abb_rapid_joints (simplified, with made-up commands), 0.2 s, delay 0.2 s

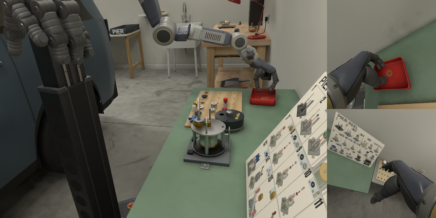R joints 93 49 -53 120 60 -100 1, 368 -392 1248, 0 0 -100, 100 0 0, 96, tips 15 -12 123, 21 106 124, 4 106 125, -13 107 122, -28 104 102. L joints 57 29 -42 51 21 -37 -2, 530 475 904, 2 1 -100, -92 -39 -2, 30, tips 15 -24 124, 24 -70 126, 7 -69 125, -10 -41 64, -21 -39 58. Torso joints 817. Base. Camera 627 -578 1288, -45 79 -42, 88 46 -8
T_ROB_R: MoveAbsJ [92.6,49.0,-52.8,120.5,60.5,-99.6,0.6], v10, fine, tool0;
T_ROB_R: g_MoveTo 96.0;
T_ROB_R: Set_thumb [14.9,-12.0,123.1];
T_ROB_R: Set_index [21.1,105.6,124.2];
T_ROB_R: Set_middle [3.9,106.3,125.3];
T_ROB_R: Set_ring [-12.6,106.7,121.6];
T_ROB_R: Set_little [-28.2,104.4,102.2];
T_ROB_L: MoveAbsJ [56.7,29.2,-41.8,51.4,20.8,-36.5,-1.9], v10, fine, tool0;
T_ROB_L: g_MoveTo 30.2;
T_ROB_L: Set_thumb [14.7,-24.3,124.2];
T_ROB_L: Set_index [23.6,-69.5,125.7];
T_ROB_L: Set_middle [6.8,-69.4,125.0];
T_ROB_L: Set_ring [-9.8,-41.3,63.8];
T_ROB_L: Set_little [-21.2,-39.3,58.4];
Set_torso [817.3];
Set_base [0.0,0.0,0.0];

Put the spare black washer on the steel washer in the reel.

T_ROB_L: MoveAbsJ [56.9,29.1,-41.7,52.5,20.6,-37.5,-1.8], v30, fine, tool0;
T_ROB_L: Set_thumb [14.9,-24.6,124.3];
T_ROB_L: Set_index [23.6,-69.6,125.7];
T_ROB_L: Set_middle [6.8,-69.5,125.0];
T_ROB_L: Set_ring [-9.8,-40.3,64.9];
T_ROB_L: Set_little [-20.8,-39.4,58.7];
Set_base [0.1,-0.2,0.0];
